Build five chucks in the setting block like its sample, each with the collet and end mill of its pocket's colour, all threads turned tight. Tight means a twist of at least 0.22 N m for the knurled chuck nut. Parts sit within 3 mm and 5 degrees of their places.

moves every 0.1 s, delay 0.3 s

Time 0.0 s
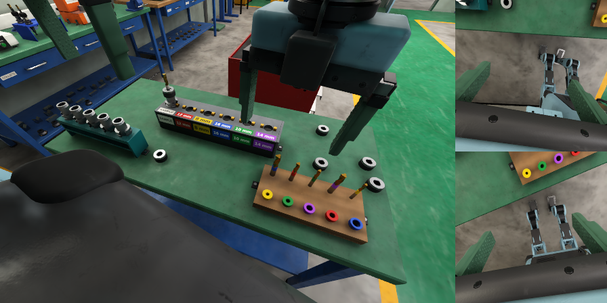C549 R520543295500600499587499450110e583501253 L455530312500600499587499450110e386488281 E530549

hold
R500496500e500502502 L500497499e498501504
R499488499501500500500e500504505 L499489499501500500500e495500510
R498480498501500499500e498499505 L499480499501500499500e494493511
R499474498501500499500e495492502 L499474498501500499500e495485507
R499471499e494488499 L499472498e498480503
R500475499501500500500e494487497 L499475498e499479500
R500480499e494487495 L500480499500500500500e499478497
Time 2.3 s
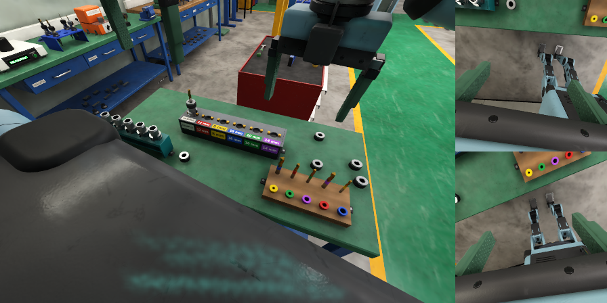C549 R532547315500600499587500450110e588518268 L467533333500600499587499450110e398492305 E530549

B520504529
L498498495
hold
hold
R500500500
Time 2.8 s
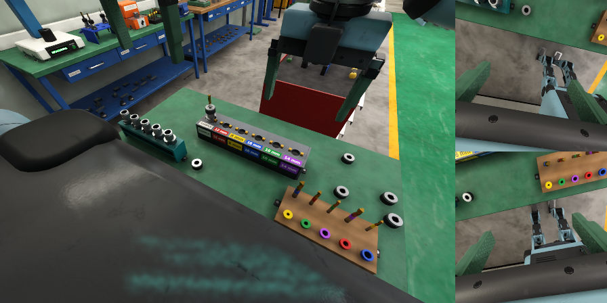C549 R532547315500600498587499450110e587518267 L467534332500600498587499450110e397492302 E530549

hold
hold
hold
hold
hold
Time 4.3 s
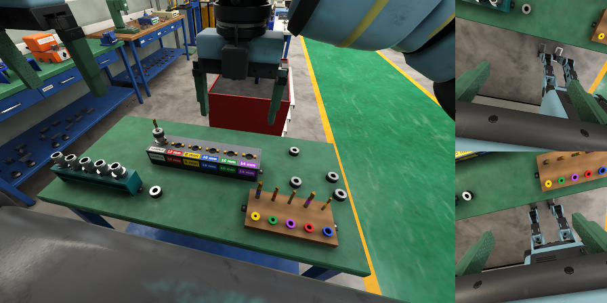C544 R500548320500600499599499484110e568519297 L433535313501600499599499484110e378494261 E509544

hold
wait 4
L499500500
L497500500500498500500
L493499500501496500500
L489499500502494499500
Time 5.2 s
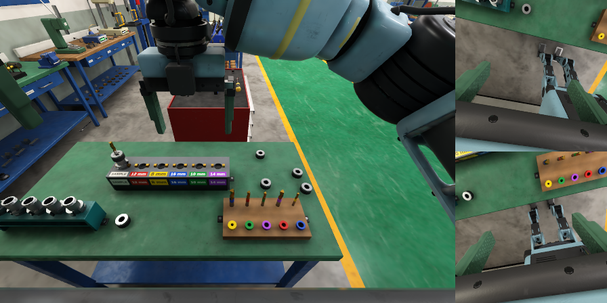C542 R485549318501600499600499500110e557520307 L421536301501600499600499500110e375495240 E500542

L485499500502492499500e495504490
L481500500502489499500e495504488
L479500500502487499500e493507487
L475502499502486499500e491510486
L472503498502484498500e490512484
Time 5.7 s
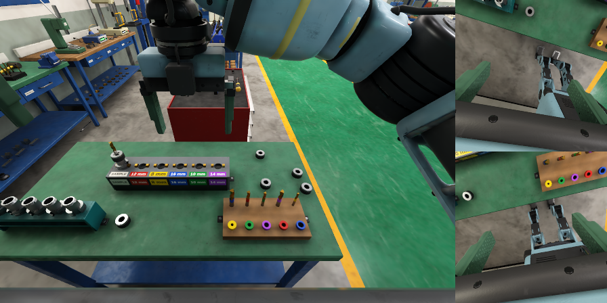C542 R485549318501600499600499500110e557520307 L416536301502600501600498509110e373497238 E500542

L470503497503482497500e489515483
L469506497502481497500e488517484
L468509497502481496500e488520485
L468511497502480496500e488521484
L469516497500480495500e488524488
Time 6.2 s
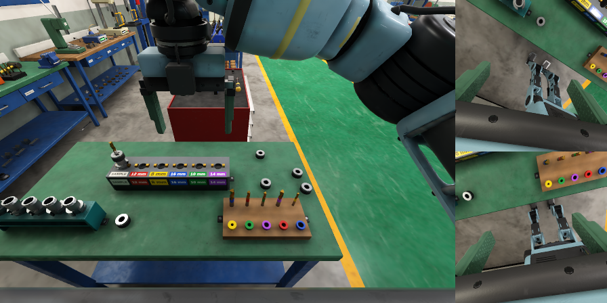C542 R485549318501600499600499500110e557520307 L402537300504600506593494537110e368503229 E500542

L470517497500480495500e489525489
L472521498499480495500e489527492
L476522499499481494500e490527494
L479524501498481494500e490529497
L483527503497482495500e491529502
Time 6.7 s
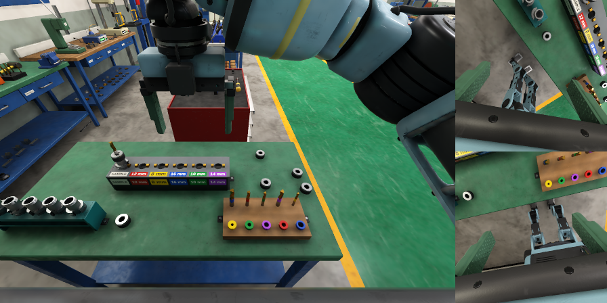C542 R485549318501600499600499500110e557520307 L385544299510599511572485568110e361515222 E500542

L487528505497484495500e492530505
L490528508496485496500e493529509
L494528510495486497500e495524512
L498527512495487497500e496524514
L501525513495488498500e497523517
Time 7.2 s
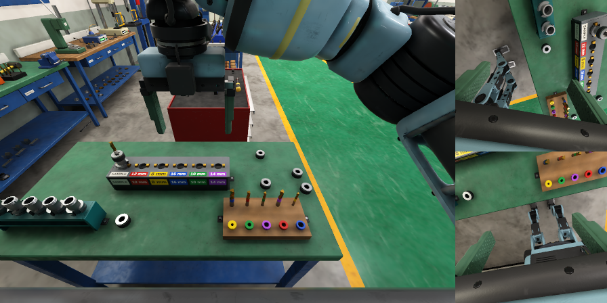C542 R485549318501600499600499500110e557520307 L375558300517598512542482589110e356531222 E500542

L503521515496489500500e498518518
L505520515496490501500e500513519
L507517516496491501500
L507515516496491502500
L507511515496492503500e502506521
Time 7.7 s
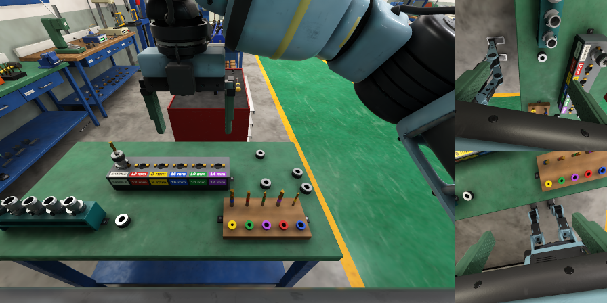C542 R485549318501600499600499500110e557520307 L374572306519598507519489598110e354544230 E500542

L507510515497493504500e503503521
L507507515498494505500e503500519
L507509513497495505500e503500518
L505503512498495505500e503498515
L504502510499495505500e503498513
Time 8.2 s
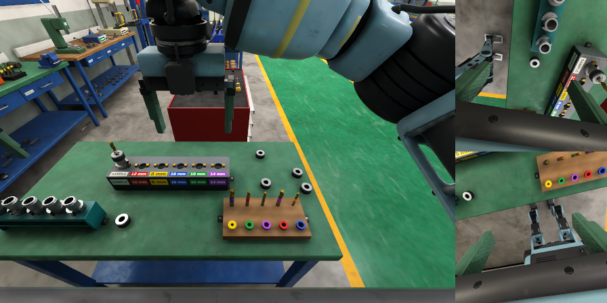C542 R485549318501600500600499501110e557520307 L377579315514599503503496600110e355548241 E500542

L504501509500496504500e503497511
L503501508500497504500e503497510
L502500506499497503500e502497508
L502501504499498502500
L501500503500499502500
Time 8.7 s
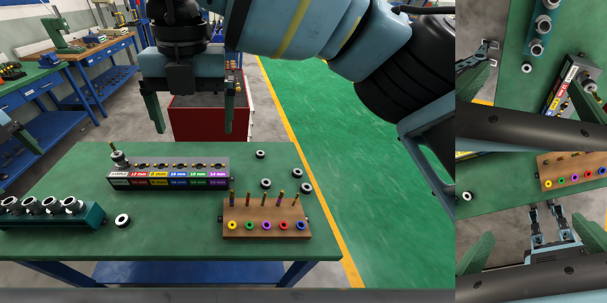C542 R485549318501600499600499500110e557520307 L380581321504600500494500600110e356547249 E500542

hold
hold
L500501500
hold
hold
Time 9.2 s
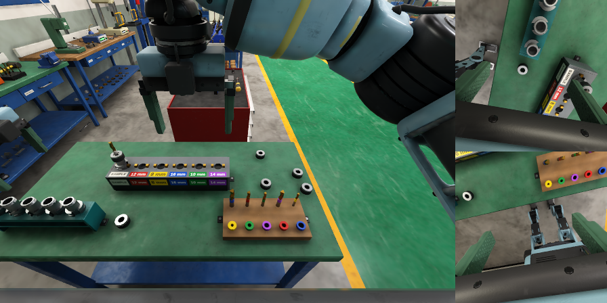C542 R485549318501600499600499500110e557520307 L381581323500600500491500600110e357546252 E500542

R511504500e514496499 L500510500
R524508499501501500500e530493497 L500521500500500500460
R539512499500503501500e545491495 L501533500500500500460
R550516499500504501500e554498494 L501541500500500500460
R555519500499505500500e556509495 L500544500500500500464
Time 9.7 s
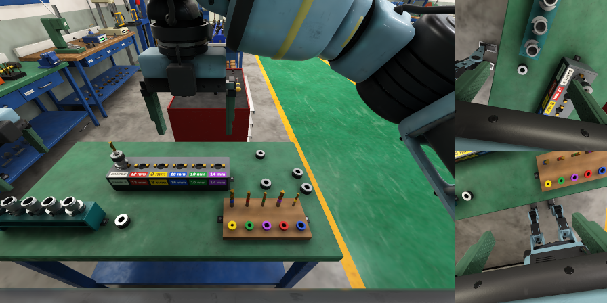C542 R487550318501600500600499500110e559519307 L381583323500600500491500600110e357547252 E500542

R556518499499505500500e555513491 L500540501
R557520499499505500500 L500531500
R557518499500505500500 L500519501
R557519499500505499500 L500511500
R557519499500505499500
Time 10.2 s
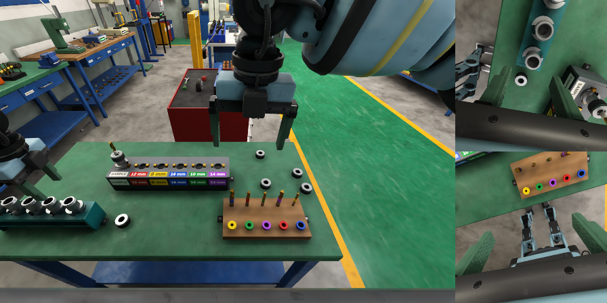C542 R513559318500600500600500493110e587521304 L381604323500600500491500600054e356550250 E500542

R557519499500505500500e547517471
R557519500500505500500e544516467
R557519500500505499500e541517464
R556518499500504499500e536516462
R556519499499505500500e532516460
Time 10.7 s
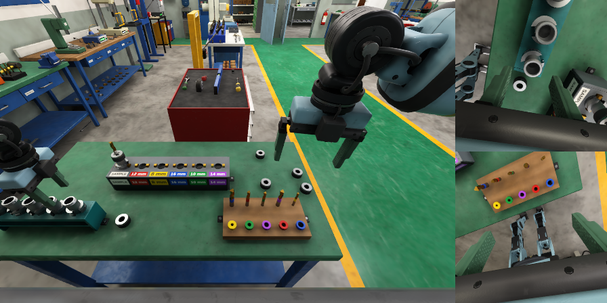C542 R545569317500600500599500483110e616531291 L381610323500600500491500600054e356552250 E500542

R557519500500505500500
R557519500500505499500
R556520500500505499500
R554518500500504500500
R549516500500503500500
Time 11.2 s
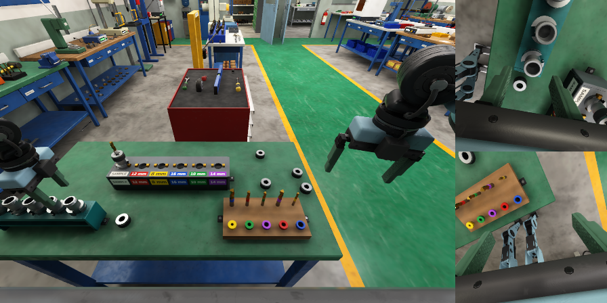C542 R576580318499600500597501474110e635541270 L381610324500600500491500600054e356551250 E500542

R537512500500503499500
R525508500
R512503500
R503501500
hold
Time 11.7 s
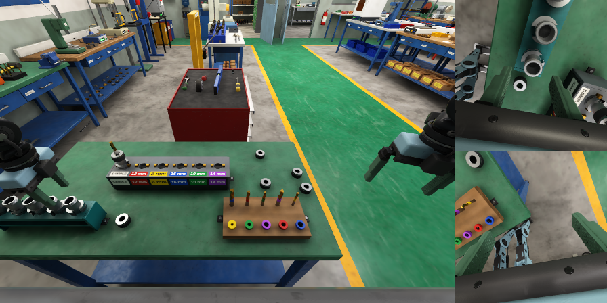C542 R603589317500600500594500467110e643546253 L381610324500600500491500600054e356552250 E500542

R500500500
L500501500500498500500
L501510501500491500500
L502520503500484500500
L503527503500483500500
L503529502500486500500
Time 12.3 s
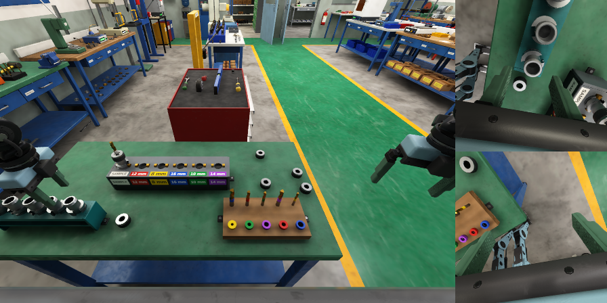C542 R606590317500600500594500467110e644547251 L381610324500600500490500599054e356552250 E500542

L501524501500492500500
L500516500500497500468
L500508500500500500500
hold
L500500500
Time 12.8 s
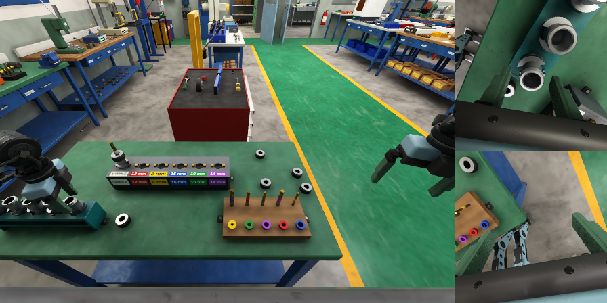C542 R606590317500600500594500467110e644547251 L382623325500600500465500594054e357555253 E500542

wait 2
L500499500
hold
L500496500
L500484500
L500468500
L501455500
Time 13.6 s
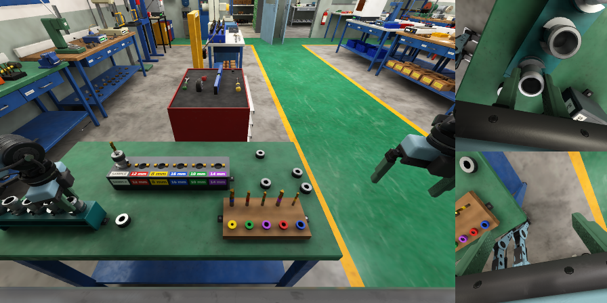C542 R606590317500600500594500467110e644547251 L382625325500600500465500594030e357555253 E500542

L502449500
L508455503500502500500
L517467508500507500500
L532479515500517500500
L546486521500527500500e513496535
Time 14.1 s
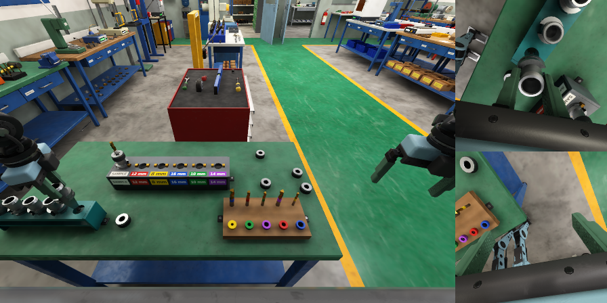C542 R606590317500600500594500467110e644547251 L383605325500600500466500594030e357552252 E500542

L555492525500533500500
L559495526500536500500
L559497526500537500500
L558499525500536500500
L559501525500536500500
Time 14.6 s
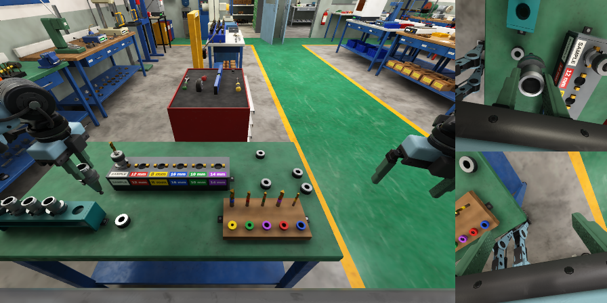C542 R606590316500600500594500467110e644547250 L405597334500600499510501600030e363550266 E500542

L559501526500536500500e540498540
L559502526500536500500e544498537
L558502526501536499500e547499534
L559503525500536499500e550499531
L558503525500535500500
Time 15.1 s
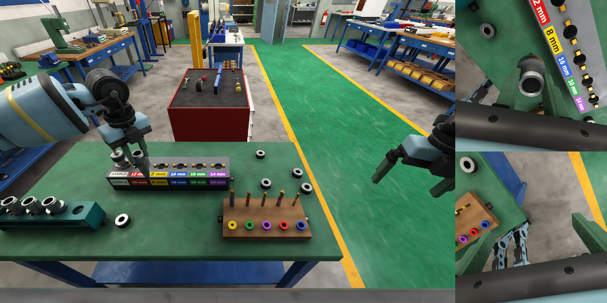C542 R606590317500600500594500467110e644547250 L437598349500600499571501570030e382550291 E500542

L559502526501536500500
L558502526501536500500
L555502524500534500500
L551502522500530500500
L539501518501520500500
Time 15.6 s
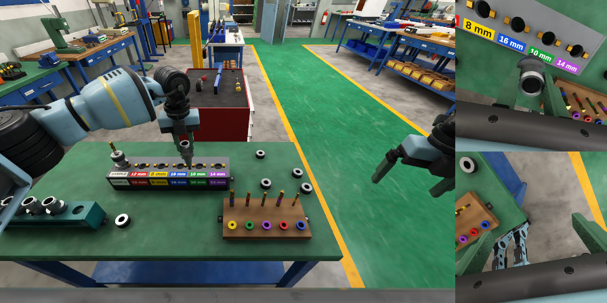C542 R606590317500600500594500467110e644547250 L472600364500600499600500502030e418550310 E500542

L526500512501510500500
L511499506501504500500
L502498502
hold
hold
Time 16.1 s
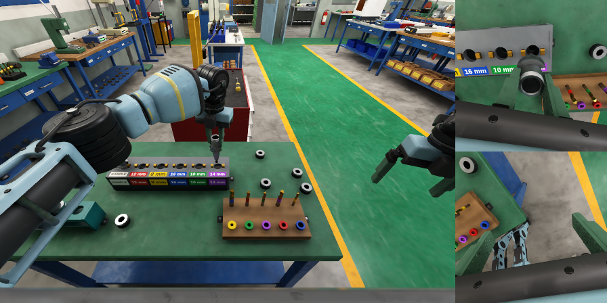C542 R606590317500600500594500467110e643547250 L491602372500600500595500470030e443549312 E500542

L501506498
L501515497499500500500
L500522497499501500500
L500524499
L500525500
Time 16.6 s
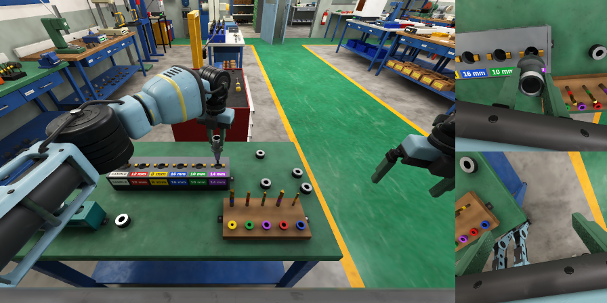C542 R606590317500600500594500467110e644547250 L491604372500600500595500470030e442550312 E500542

L500525499
L500520500
L500515500
L500507500
hold
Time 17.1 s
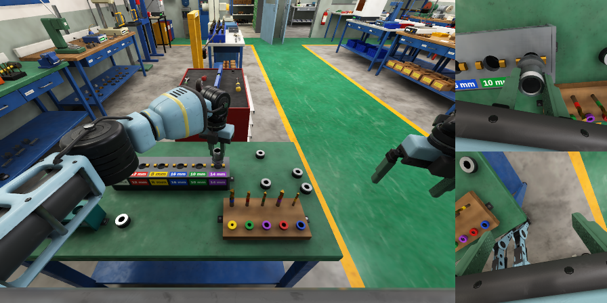C542 R606590317500600500594500467110e644547250 L491618371500600499595500469030e443557311 E500542

hold
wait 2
L500500499
L500501499501500500500
L500504500
L500505500
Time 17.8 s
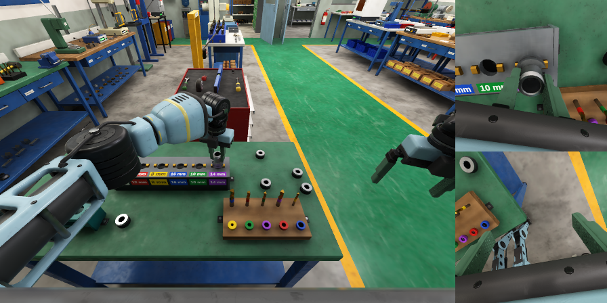C542 R606590317500600500594500467110e644547250 L491621371500600499595500469030e444559311 E500542

L500506500
L501506500
hold
L500500499
hold
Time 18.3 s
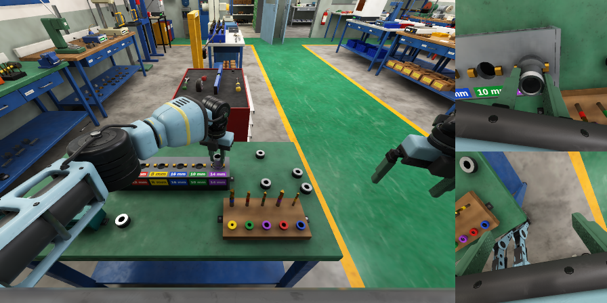C542 R606590317500600500594500467110e644547250 L491624372500600500595500469030e443561311 E500542

hold
L500502499500500500518
hold
hold
hold
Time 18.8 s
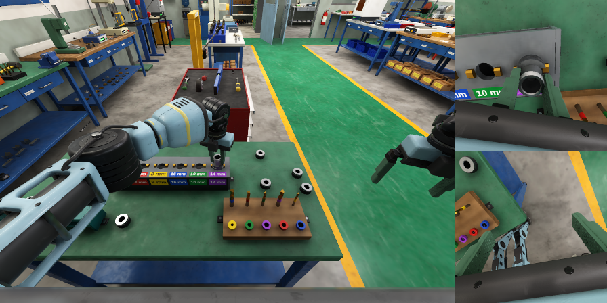C542 R606590317500600500594500467110e644547250 L491625372501600500595500469031e444561311 E500542

hold
L500498500
L500495500
L499485500
L497475499500498500500
L488470496500493500500
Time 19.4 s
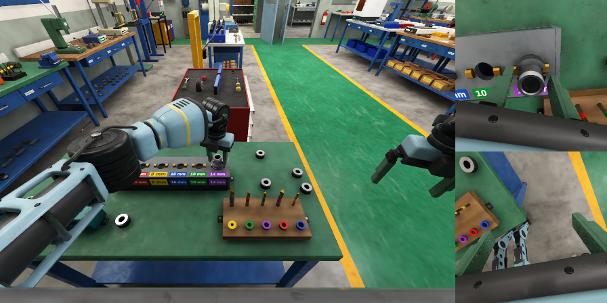C542 R606590317500600500594500467110e644547250 L491625371500600500595500469048e443561311 E500542

L477471491500487500506
L461478486500478500500
L449485481499469500500
L443492478499465500500
L442495478500464499500
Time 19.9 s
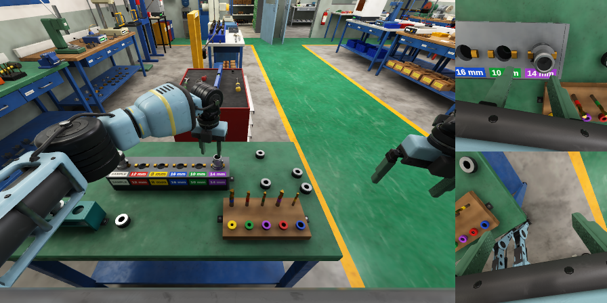C542 R606590317500600500594500467110e643547250 L484612369500600501599500483054e434555312 E500542

L441499477500463499500
L441501477499463500500
L441503477499464500500
L441504478500464500500
L441504478500464500500
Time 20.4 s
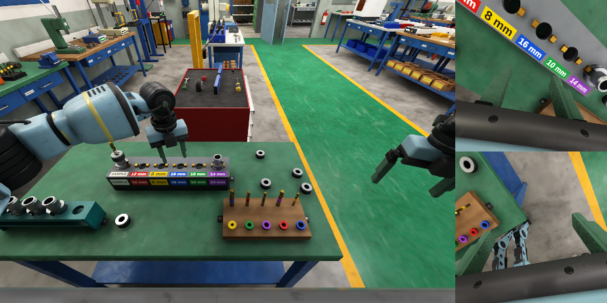C542 R606590317500600500594500467110e644547250 L453608357500600501588499548054e401554303 E500542

L442504478499464500500
L442505478499464500500
L442506478500464500500
L442507477500465500500
L442507477500465500500
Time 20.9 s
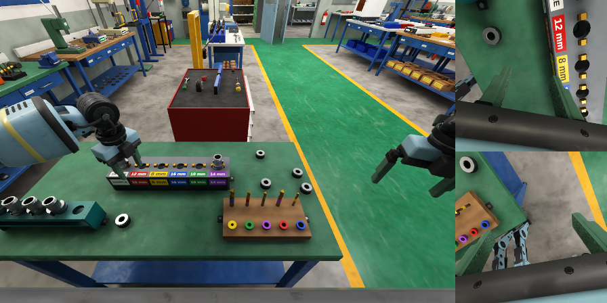C542 R606590317500600500594500467110e644547250 L421610345500600500538500593054e376556285 E500542

L442506478500464500500
L442506478500464500500
L444506479500467500500
L449505481500473500500
L461503485500482500500
